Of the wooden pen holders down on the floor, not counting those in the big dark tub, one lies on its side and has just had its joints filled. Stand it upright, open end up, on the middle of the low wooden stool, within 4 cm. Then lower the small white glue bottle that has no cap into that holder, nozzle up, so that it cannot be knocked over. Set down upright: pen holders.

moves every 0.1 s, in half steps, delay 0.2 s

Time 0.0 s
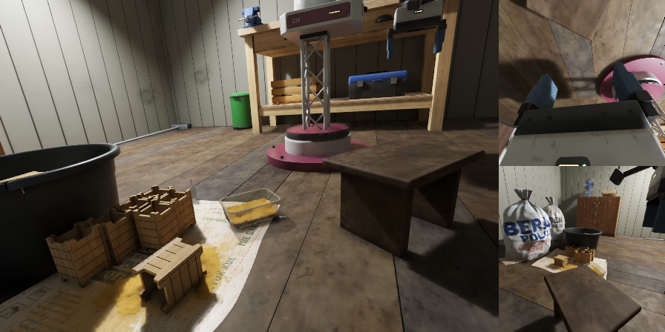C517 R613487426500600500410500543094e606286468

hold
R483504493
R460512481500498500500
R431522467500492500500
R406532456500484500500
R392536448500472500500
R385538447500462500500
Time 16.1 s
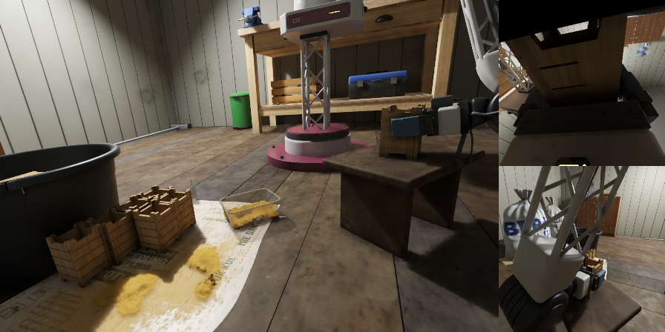C517 R588526397423514563437500423094e614379434

R497416501
R487416507
R470426518499502497500
R437456537491508491500
R408488553483514482500e424434523
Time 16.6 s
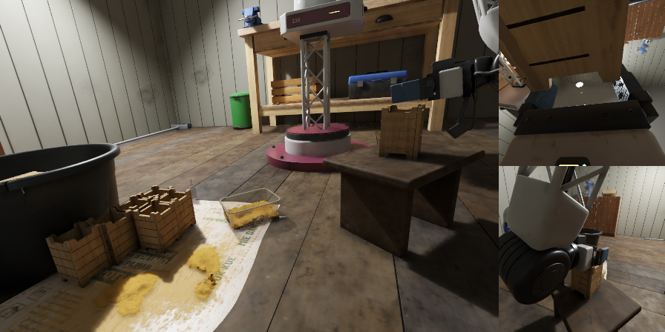C517 R586506398423514563437500423094e613361435

R394514566474520472500
R395522564465526468500
R401528560459532467500
R406530556458536468500
R410530554459540471500
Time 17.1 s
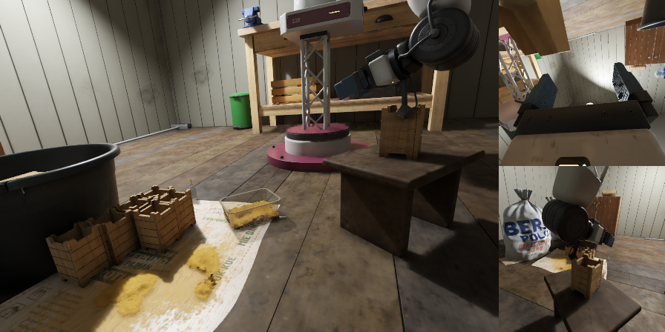C517 R561506412441543568425500434094e593342440

R411532552457542474500
R408534553456544481500e385466556
R406534552454544484500e386474564
R403536554455544487500e387480566
R399538552455544491500
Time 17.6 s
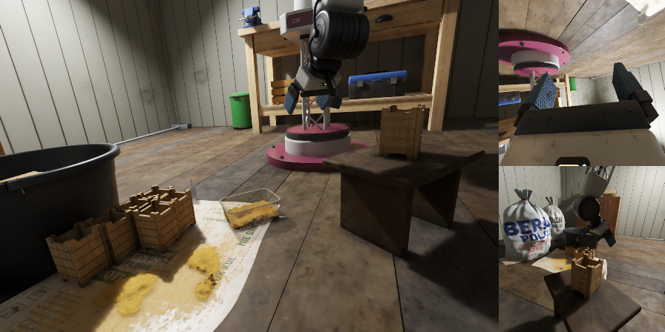C517 R537514426479578558406499467094e563330451

R396540553457546495500
R394540554460548499500
R393542556461548504500
R393544556464548508500
R391544555468546508500e415528573
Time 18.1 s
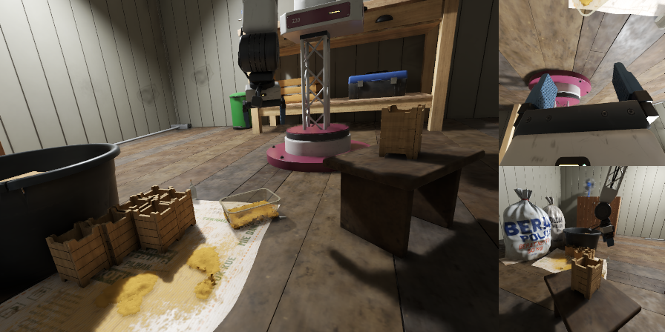C517 R510525440503596527400500509094e534327468

R390546557472546510500
R390546557479544509500
R392550557487540507500
R394552557495532504500
R394554557499524502500
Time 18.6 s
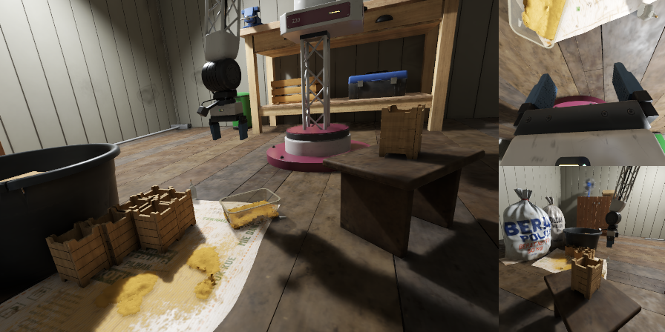C517 R481537454501600502413501549094e511335485

R397558556499516502500
R402562556500508500500
R413558548502504501500e448566542
R426554540
R446544528
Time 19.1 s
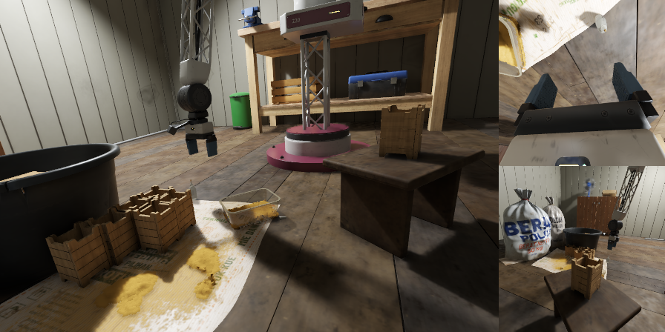C517 R453552469501600500422501563094e491350497

R463532519
R481518510
hold
hold
hold
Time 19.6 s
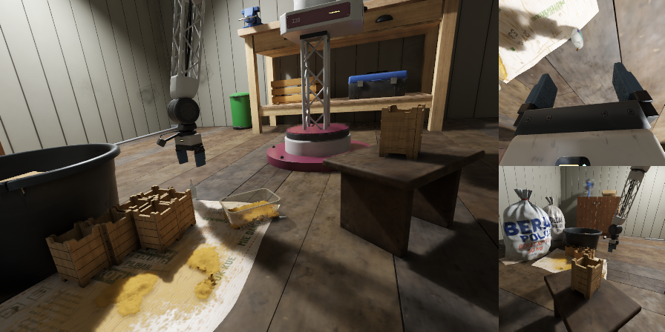C517 R443560475500600500423500563094e483361503

hold
R500500500
R499502497500500500460
R495518488500500500460
R490534481498500499460
R491546479
R491550479500500500460
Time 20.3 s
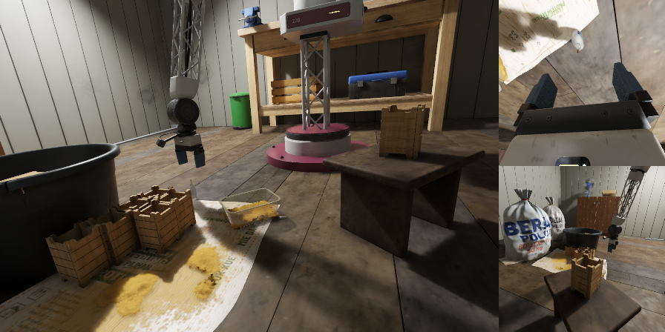C517 R442561474500600500423500563094e483363502

R494556486500500500463
R494554490
R499548497
R496538498
R500522500
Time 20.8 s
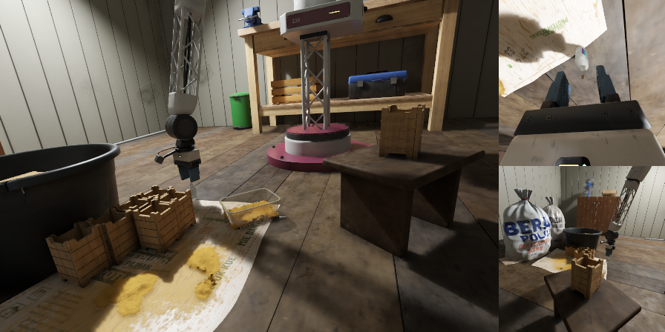C517 R440575470501600500423501563038e481377500

hold
R500500500
hold
hold
R500500500500500500475
hold
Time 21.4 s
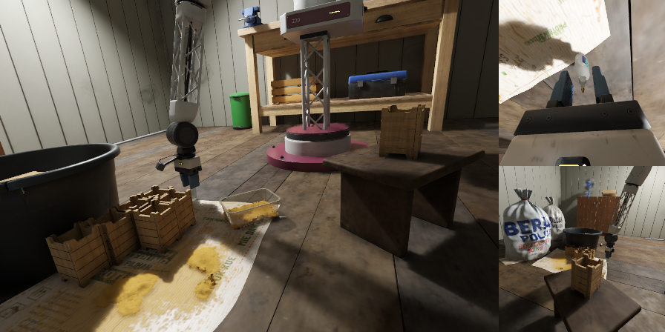C517 R440580469500600500423501563034e481382500

hold
hold
hold
hold
hold
hold
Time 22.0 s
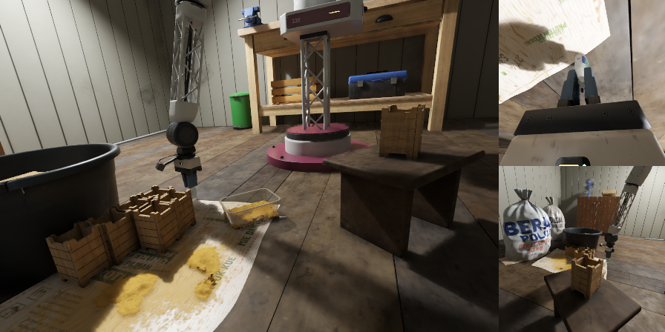C517 R440580469500600500423501563011e481382500

R500472500
R503442499502500501500
R508414493e492406482
R522400489e492390473
R542394477500500500500e513386471
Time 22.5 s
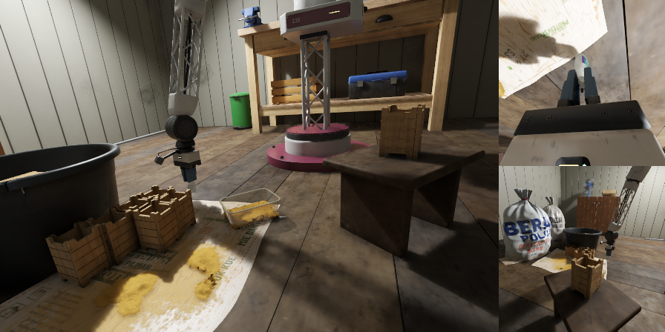C517 R441572469500600500423500563011e481376499

R566400465
R585412457
R590418451
R599424451
R600428449
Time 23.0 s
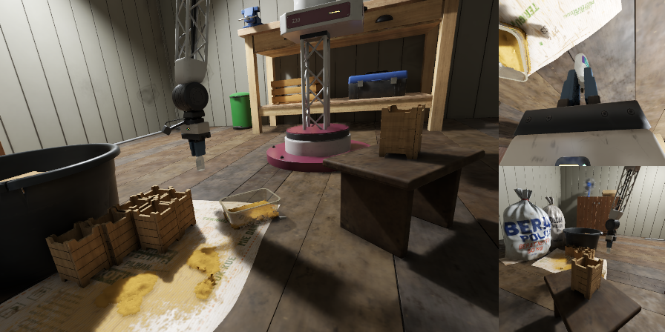C517 R456547461499600500423499563011e487349491

R601432448
R604436447
R606440446
R607442444e586444467
R607444444e589446471
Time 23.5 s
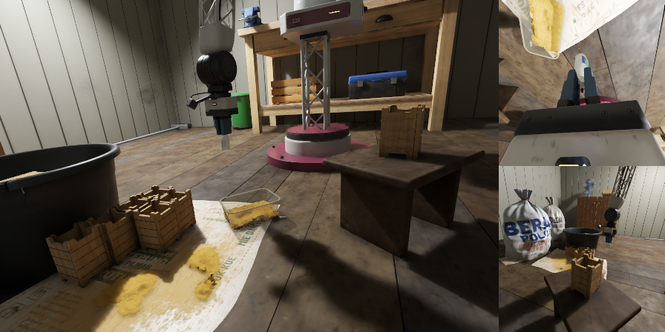C517 R482529449499600500423499563011e506329481

R608446443
R610448443
R609450441
R611452442
R611454442
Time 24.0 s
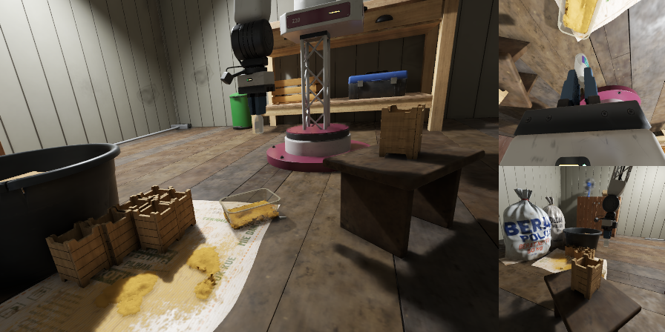C517 R511515435499600500423499563011e529315473

R613456443e585460469
R614460441
R614462441
R613464438
R615470439
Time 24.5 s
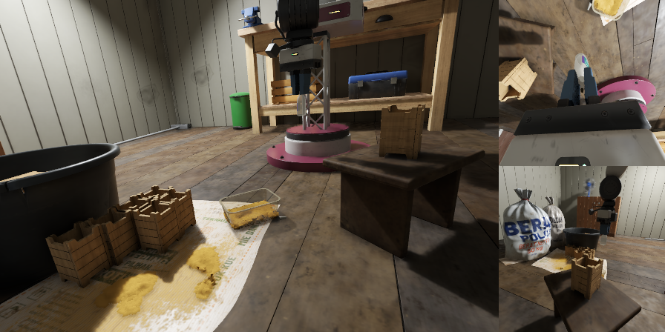C517 R540503420499600500423499563011e552305466

R616474440
R617478438
R616484440
R606494446
R592502452
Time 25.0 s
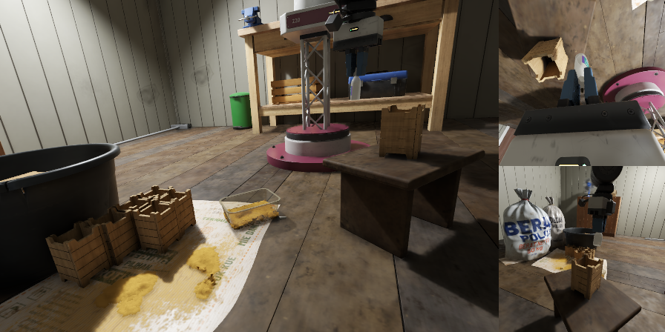C517 R570496405499600500423499563011e574300461

R570508463
R551512473
R528510486
hold
hold
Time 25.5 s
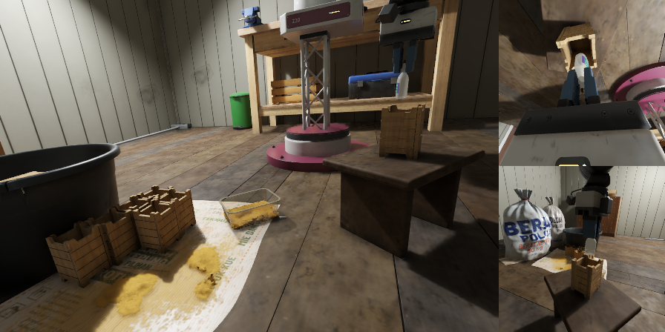C517 R590497395500600500423499563011e589302456

hold
R500500500
hold
R499518497
R499540497e499536493
R498556499
R498562499
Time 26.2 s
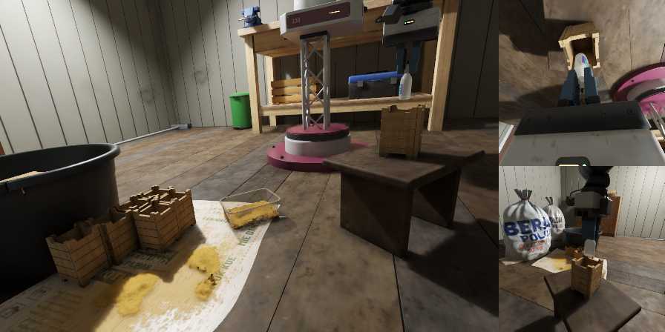C517 R590499395500600500423500563011e590304455

R500568500
R502568501
R500560500
R500554500
R500540500
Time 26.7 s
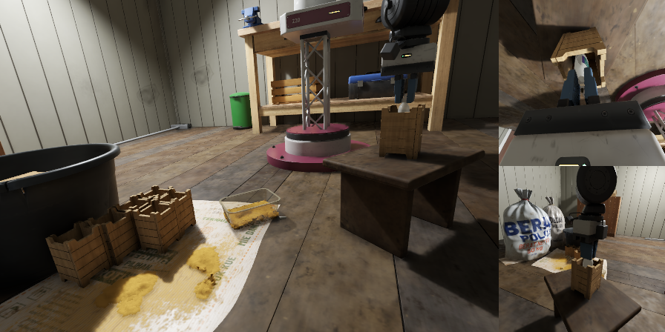C517 R590515395500600500423500563011e590319450

R499528502
R498518499
R500514500
hold
hold
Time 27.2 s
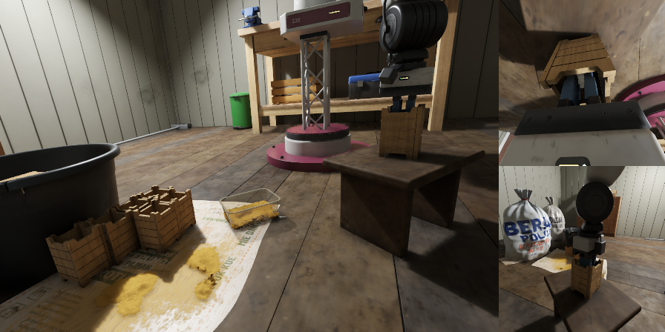C517 R590525395500600500423500563011e590327447

R500502500500500500513
hold
hold
hold
hold
hold
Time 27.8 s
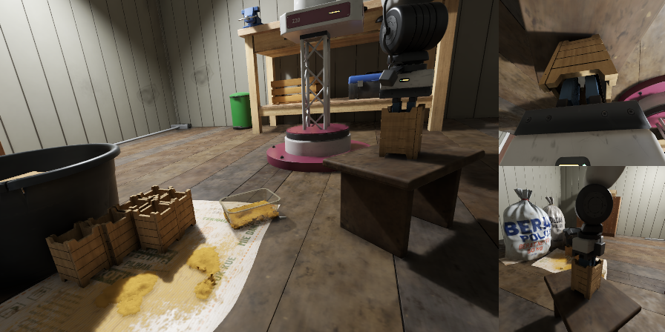C517 R590526394500600500423500563021e590328447

hold
R500484500
R500464500498500499500
R500436500
R500418500
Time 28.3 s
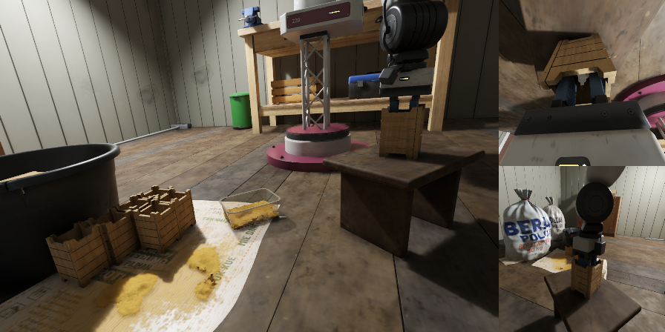C517 R590524395500600500423500563024e590327447

R501410498
R500414500
R500428500
R500446500
R500470500
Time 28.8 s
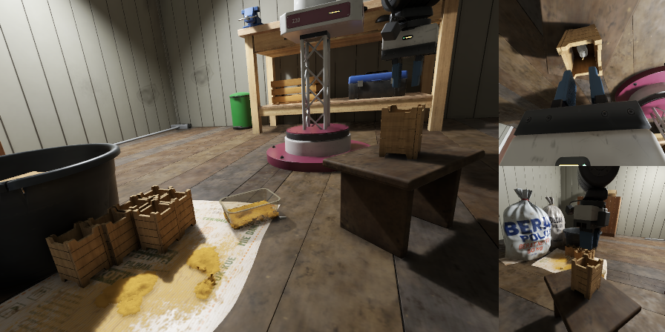C517 R590503395500600499423501563024e590309453

R500488500
hold
hold
hold
hold
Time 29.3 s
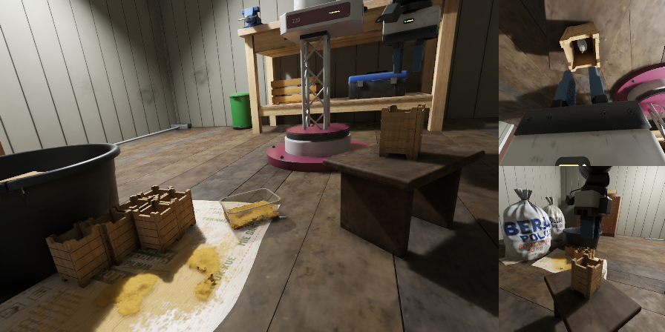C517 R590497395500600499423501563024e590303456

hold
hold
hold
hold
hold
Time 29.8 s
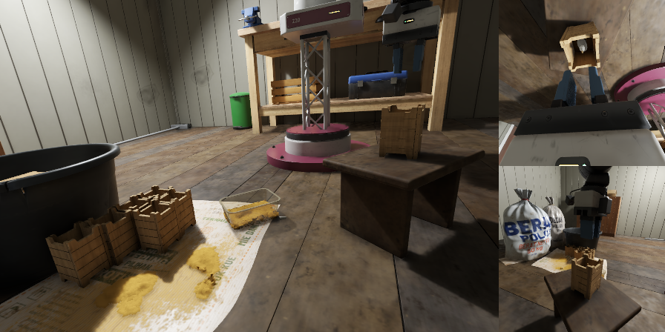C517 R590497395500600499423500563024e590303456

done
